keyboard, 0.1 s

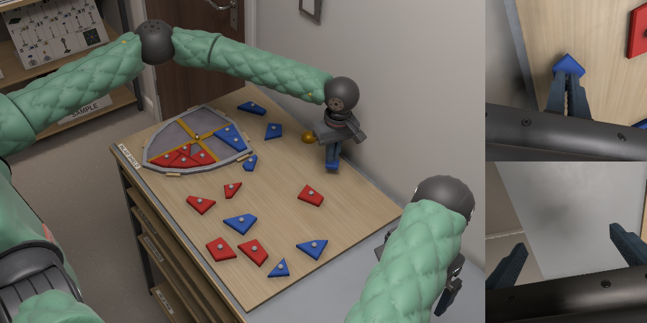R 286 812 522, 0 100 0, -59 0 81, 110. L 230 1017 1054, 0 100 0, -95 0 -32, 6. Base. Camera 1084, -1 70 71, 100 1 0

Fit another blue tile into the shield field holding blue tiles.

L> a14 r5 w3 e6 x6
